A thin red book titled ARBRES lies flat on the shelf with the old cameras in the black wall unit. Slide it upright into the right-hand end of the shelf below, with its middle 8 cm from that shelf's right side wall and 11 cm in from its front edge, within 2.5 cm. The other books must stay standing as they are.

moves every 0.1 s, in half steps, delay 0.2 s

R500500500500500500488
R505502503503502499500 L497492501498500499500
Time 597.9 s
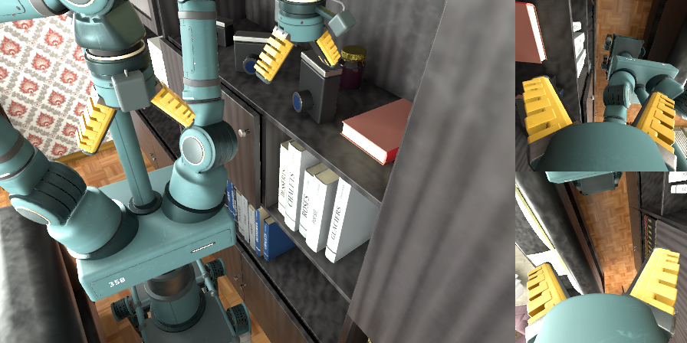C541 R456565350500600500589500545087e377538368 L513564394500600500411500455087e464541458

R514504508503506499500 L495480504495500497500
R529508518508514498500 L488460509491500495500
R546514528514522497500 L481440516486500492500
R559518534518530494500 L477426519483500490500
R564520537519532495500 L477422519481500489500
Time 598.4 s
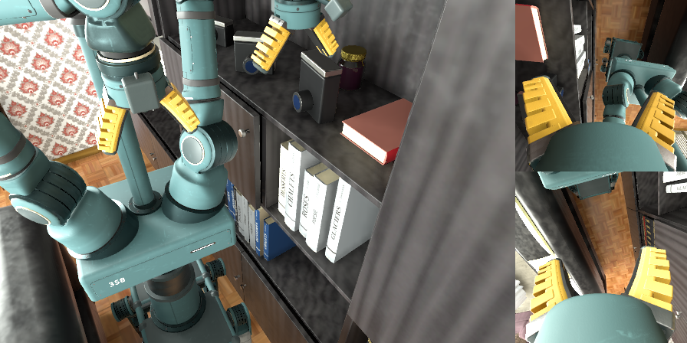C541 R463568354502600507594496534076e381538367 L510554396505600493411501455087e462542460

R567522536520534494500 L477422519483500490500
R567522536520534494500 L477426519483500490500
R566520538523536493500 L481436516486500492500
R564518537522534495500 L486454512490500494500
R564520537520534494500 L494474506495500497500
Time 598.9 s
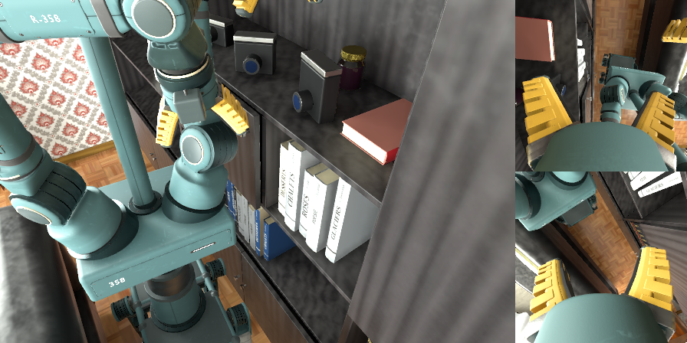C541 R479572363510597522599488506076e392539365 L504537400513597479411502455087e458543463

R565522535520536494500
R566520538521536492500
R566520538521534492500
R569522540521534492500
R573522542522536495500
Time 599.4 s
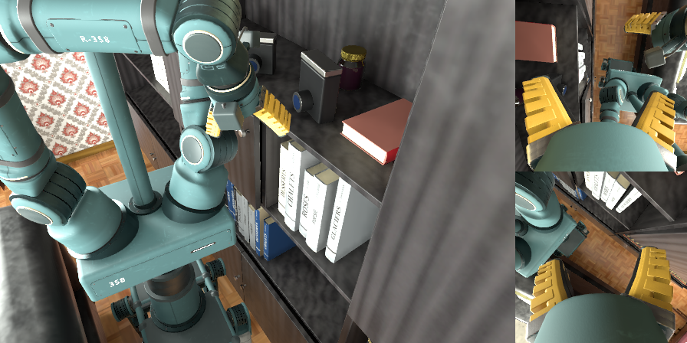C541 R497578374525590535594485470076e400540365 L504534401514596477411502455087e458543462

R576522544520534494500 L500500500
R580522549520534494500
R584524554520532494500
R588524556519530493500
R589524558516528493500
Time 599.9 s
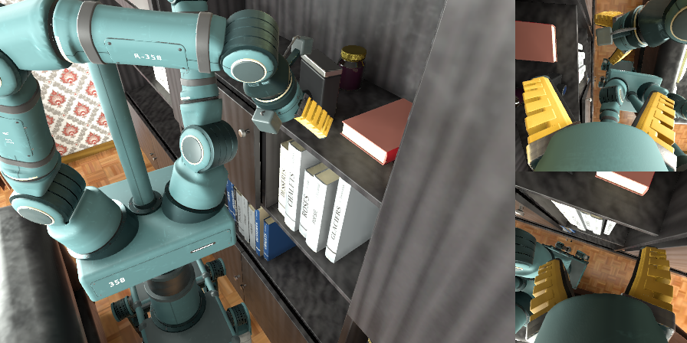C541 R518584386540582541580490441076e412542367 L504534401514596477411502455087e458543462

R589522558515526495500
R586522559512522496500
R586522559510518495500
R587520562510516495500
R585520561509514496500
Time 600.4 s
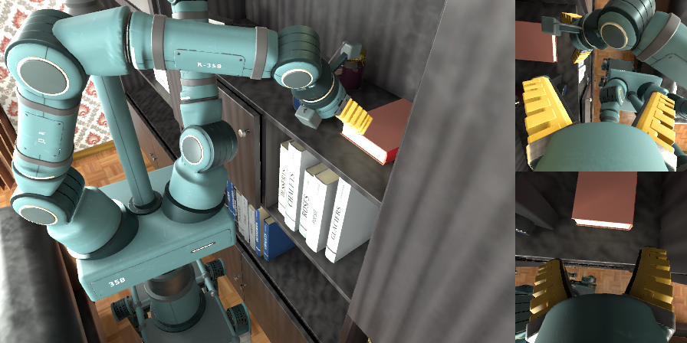C541 R538589399550576541567495426076e429548374 L504534401514596477411502455087e458543462

R585520563507514497500
R585520563507512497500
R584518562505510496500
R578518557505510496500
R564514548504508498500
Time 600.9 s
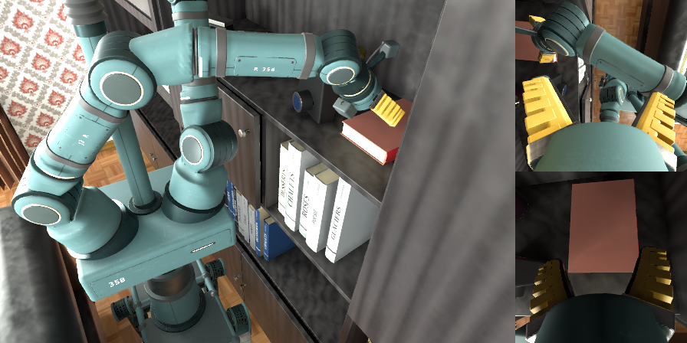C541 R562595416557572539558499418076e448561386 L504534401514596477411502455087e458543462

R544510531504504498500
R526504518
hold
hold
hold
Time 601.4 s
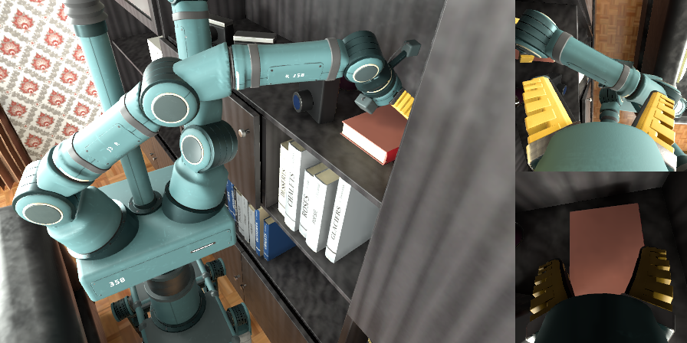C541 R570597423559571539556500417076e458573393 L504534401514596477411502455087e458543462

R502510501500502500500
R506524501
R509536501
R509542501
R507536500
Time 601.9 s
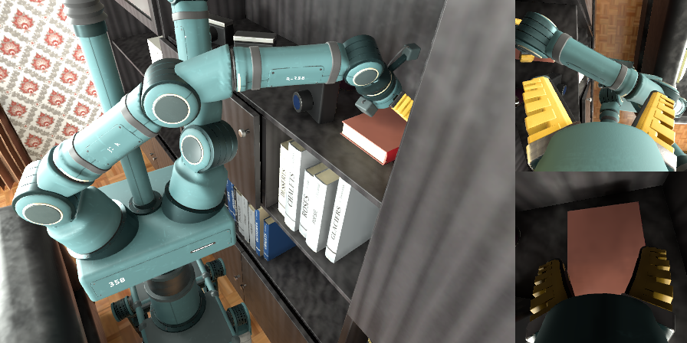C541 R571602423559571539555500416076e459573393 L504534401514596477411502455087e458543462

R503532499
R500524500
R500522500
R500514500
hold
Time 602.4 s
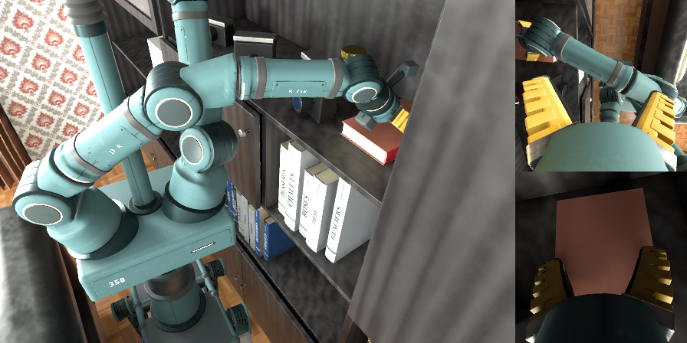C541 R572607423560570539555500416076e459574392 L503534401514596477411502455087e458543462

hold
R489514491499504502500
R474514482499510502500
R454514468499518502500
R437514457499524502500
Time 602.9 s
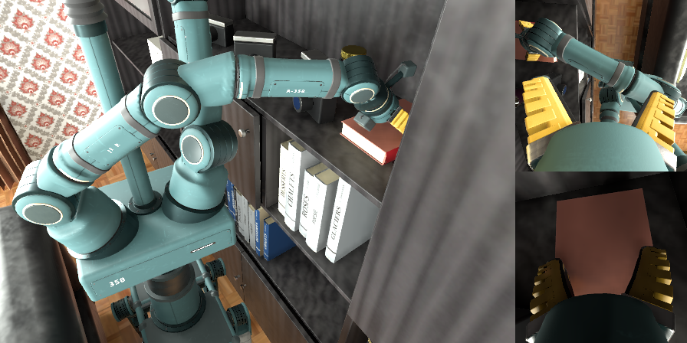C541 R569607421562570536551500414076e456570391 L504534401514596477411502455087e458543463

R429514452499526502500
R427514451498526503500
R425512450500528504500
R427512451500528504500
R427512451499528502500
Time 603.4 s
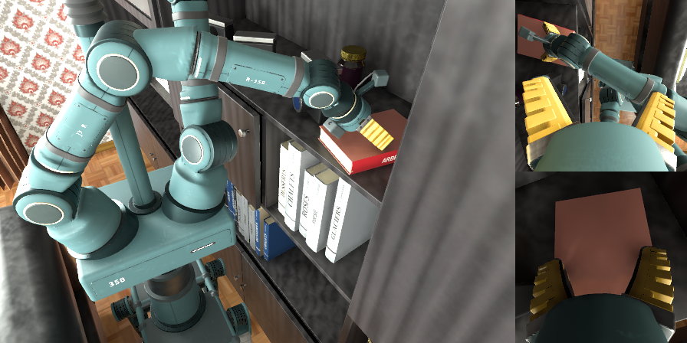C541 R551607410568570522531500405076e438553391 L504534401514596477411502455087e458543463

R430512453499526502500e435466533
R442512460501522503500e449476537
R460512473500516504500e467486527
R479512485e486494512
hold
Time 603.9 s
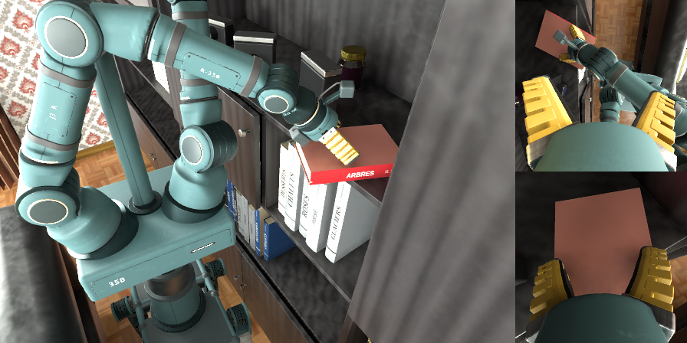C541 R538607401571570510514500401076e424545397 L503534401514596477411502455087e458543462

hold
hold
R494500494503500502511
R489488491510500503500
R483474482519500504500
R478466478526498507500
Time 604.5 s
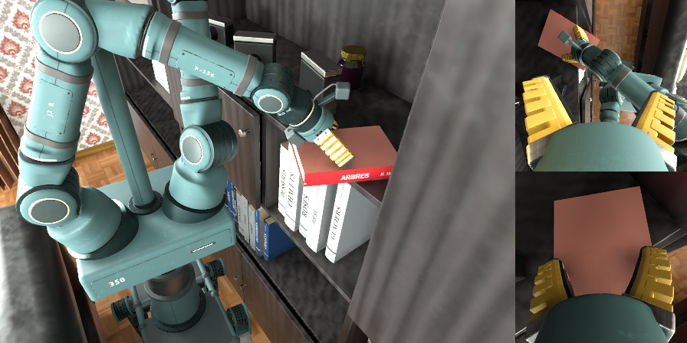C541 R537607400570571510513502401076e422544395 L504534401514596477411502455087e458543462

R474472470533496508500
R471482466537496508500
R471490464538496507500
R472494462540496508500
R473498463540496508500
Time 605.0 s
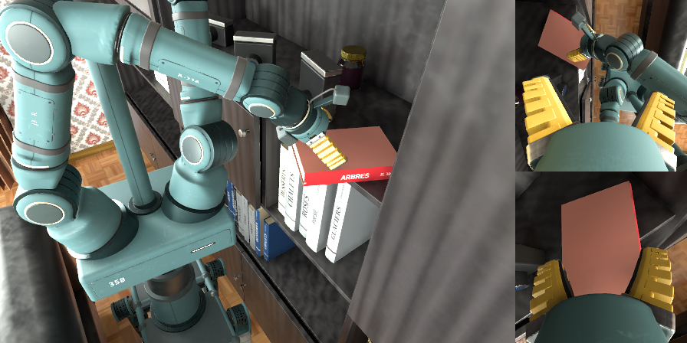C541 R530601393566569530513529405087e417542379 L504534401514596477411502455087e458543462

R473498463540498508500
R473500467538498507500
R476502469540496508500
R479506473540496508500
R482512475539496509500
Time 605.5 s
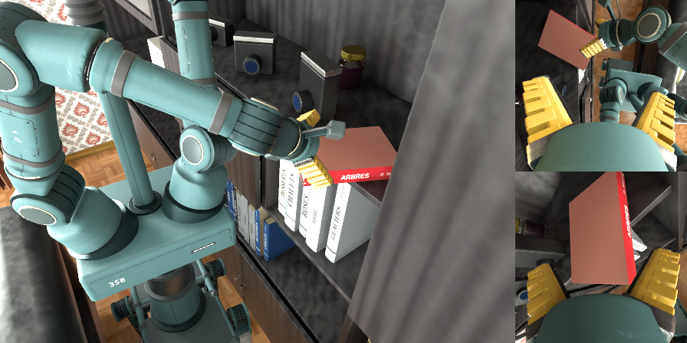C541 R523600384560557556513563423087e414544365 L504534401514596477411502455087e458543462

R484514481539496509500
R487516483538496507500
R488518486538496507500
R491522488540496508500
R494524491540496508500
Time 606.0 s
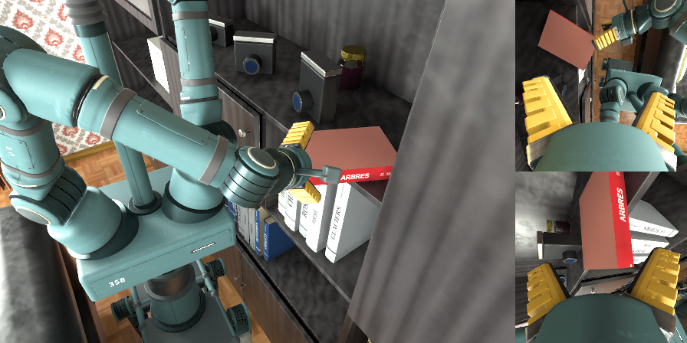C541 R519604378555538574509586449087e417548354 L504534401514596477411502455087e458543462

R494528494540498508500
R497528498537498508500
R498528499537496508500
R500528500535496507500
R500528500532498505500
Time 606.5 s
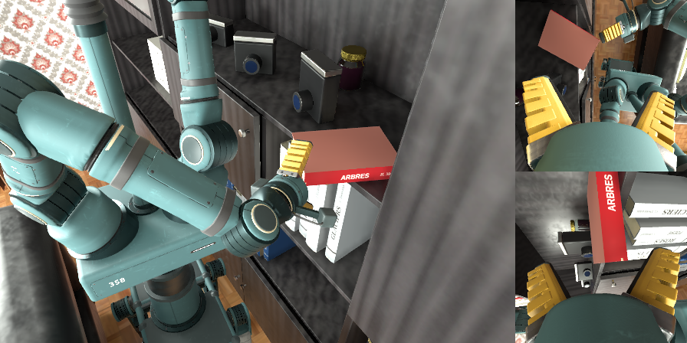C541 R518610377551517584504597478087e423556345 L504534401514596477411502455087e458543462

R500522500525498506500
R501514503515498502500
R501506503506500501500
hold
R500500500500500500500
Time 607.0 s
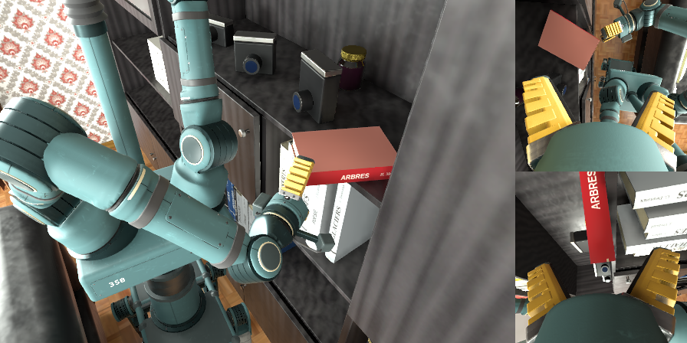C541 R518615377549500587500600500087e428562340 L504534401514596477411502455087e458543462

hold
R500500500500500500481
R505500508
R508500517
R517500529
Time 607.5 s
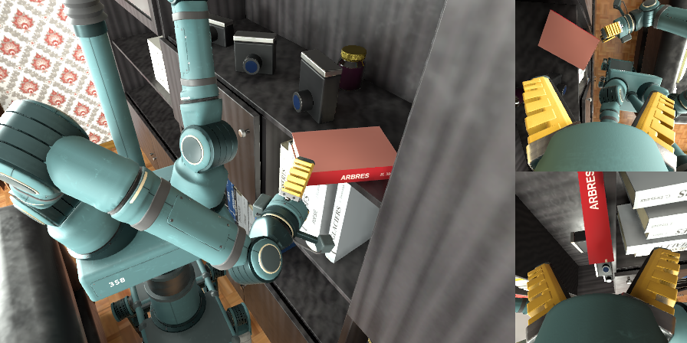C541 R518615377549500587500600500087e428562340 L504534401514596477411502455087e458543462

R521500539
R523500542
R523500542
R520500533
R513500524
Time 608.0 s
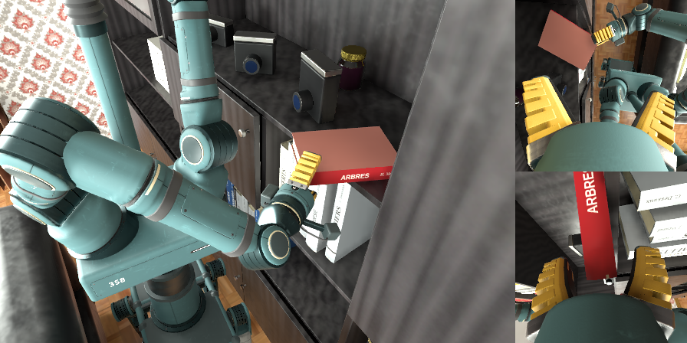C541 R523615387549500587500600500069e432563343 L504534401514596477411502455087e458543462

R507500511
hold
hold
R498500499500500500460
R500500500500500500460
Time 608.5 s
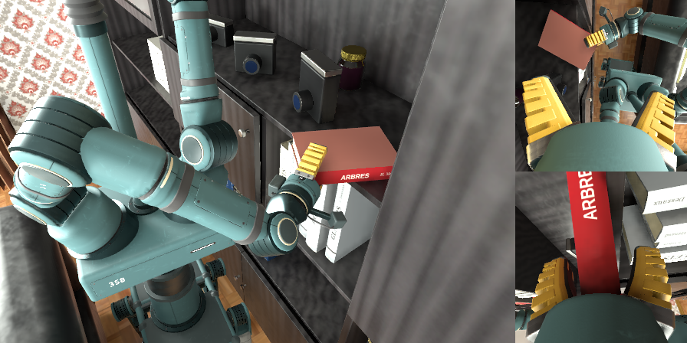C541 R525615390549500587500600500069e434563344 L504534401514596477411502455087e458543462

R500500500500500500460
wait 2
R500500500500500500460
R500500500500500500490
R500500500500500500490
R500500500500500500490
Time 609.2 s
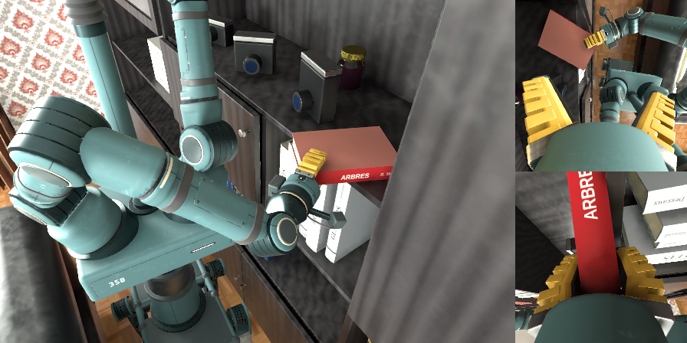C541 R525615390549500587500600500034e434563344 L504534401514596477411502455087e458543462

R502500501500500500490
R502500501500500500490
hold
hold
hold
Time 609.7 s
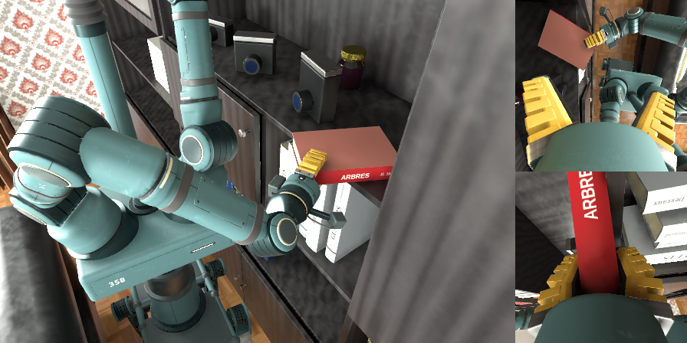C541 R525615390549500587500600500033e434563344 L504534401514596477411502455087e458543462

hold
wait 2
R499488502
R496478502500504500500
R490474508501516498500e475472515
R486480512502526497500
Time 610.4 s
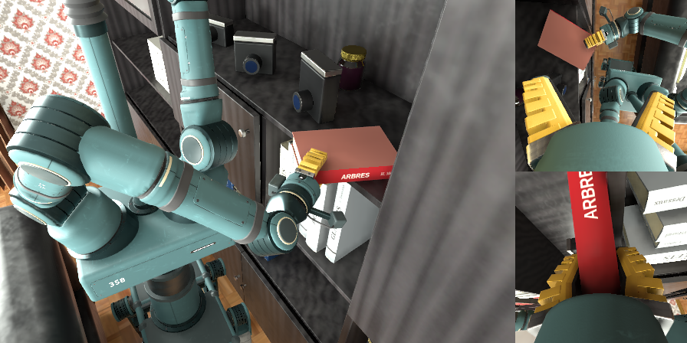C541 R525613390550501587499600499033e433562345 L504534401514596477411502455087e458543462

R481488516502532497500
R481492516501534498500
R482496517501534498500
R483496520501534498500
R488498521501534498500
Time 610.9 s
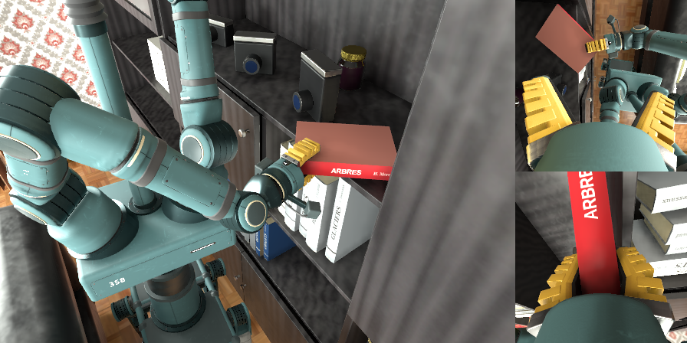C541 R520610394574500567500600500033e423554349 L504534401514596477411502455087e458543462

R489498522501534498500
R494500522501534498500
R495502520501534498500
R497506517498528499500
R497512512498520499500
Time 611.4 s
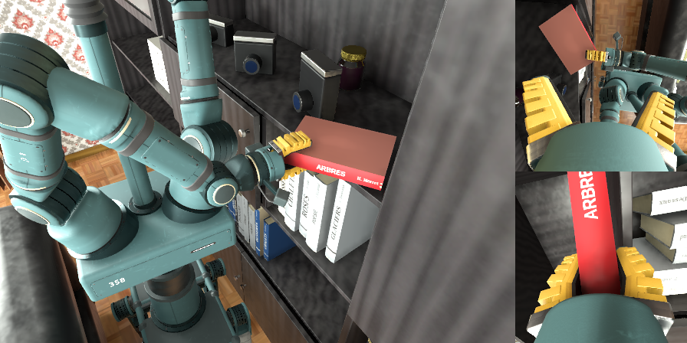C541 R518611400591500541500600501033e421548359 L504534401514596477411502455087e458543462

R500516504501510498500
R500522500
R501514498499500497500
hold
hold
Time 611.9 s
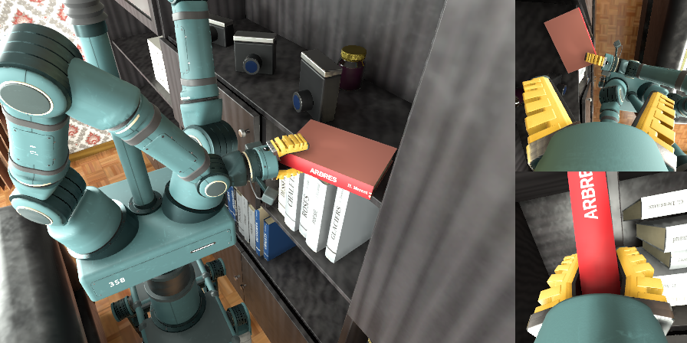C541 R518615401594500535500600500033e424549362 L504534401514596477411502455087e458543462

R499498502500500500529
hold
hold
R500500500
hold
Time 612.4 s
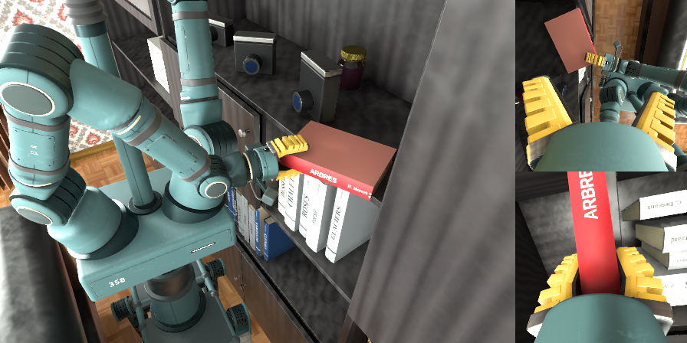C541 R518615401594500535500600500034e424548363 L504534401514596477411502455087e458543462

hold
hold
R498500496500496500500
R497500493500488500500
R497500486500478500500
R500500481500468500500e497514458
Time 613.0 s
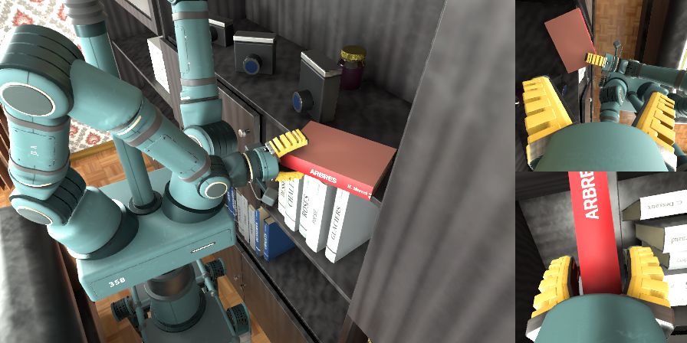C541 R518615401593500536500600500059e424549361 L504534401514596477411502455087e458543462

R510500476500464500500
R522500476500462500500
R535502477500460500500
R542502481500460500500
R546502486500464500500
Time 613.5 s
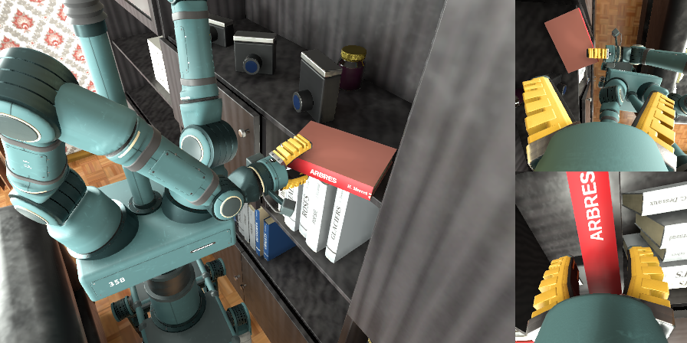C541 R521614395577500564500600500059e426555349 L504534401514596477411502455087e458543463

R544502496500470500500
R536502503500478500500
R526502507500484500500
R516500505
hold
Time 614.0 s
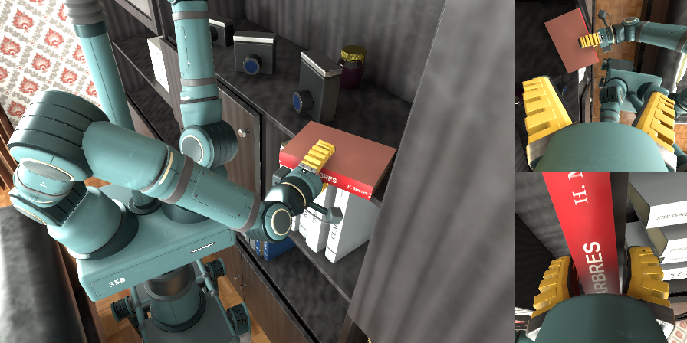C541 R531615394559500581500600500059e436564346 L504534401514596477411502455087e458543462

R500500500500500500500
R498500499500500500460
R500500500500500500460
R500500500500500500460
hold
hold
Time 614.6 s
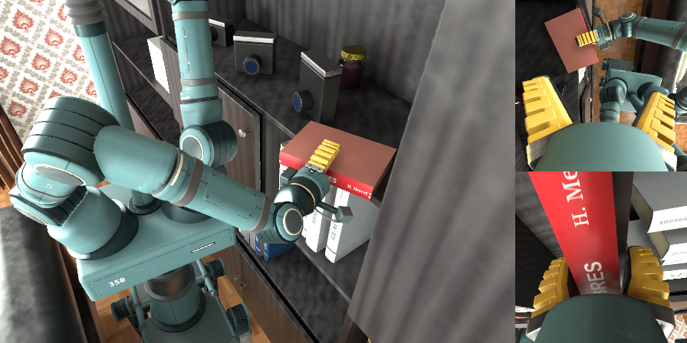C541 R532615394558500581500600500055e437564346 L504534401514596477411502455087e458543463

R500500500500500500460
R500500500500500500490
R500500500500500500490
R500500500500500500490
R500500500500500500490
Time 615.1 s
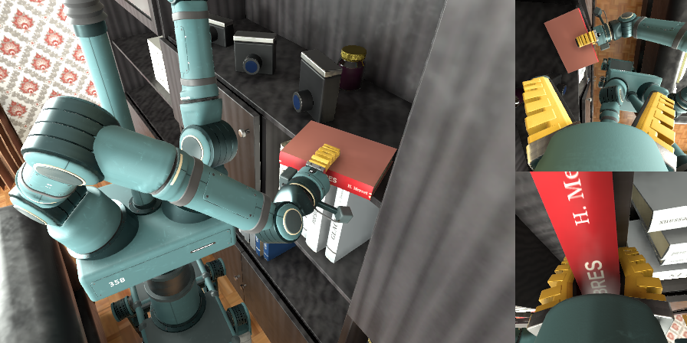C541 R532615394558500582500600500033e437564346 L504534401514596477411502455087e458543463

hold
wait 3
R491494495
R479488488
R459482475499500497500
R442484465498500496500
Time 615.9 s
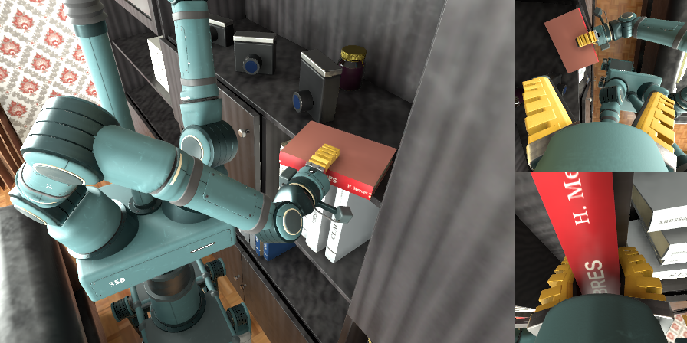C541 R530614393558500581499600500033e435563345 L504534401514596477411502455087e458543462

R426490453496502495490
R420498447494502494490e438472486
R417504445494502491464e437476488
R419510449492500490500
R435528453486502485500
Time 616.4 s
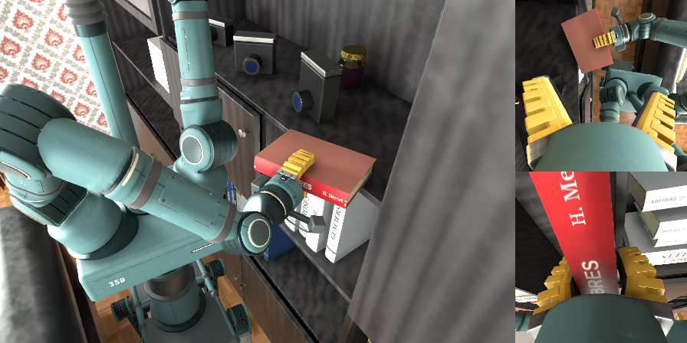C541 R514612383559501581503600496037e420556342 L504534401514596477411502455087e458543463

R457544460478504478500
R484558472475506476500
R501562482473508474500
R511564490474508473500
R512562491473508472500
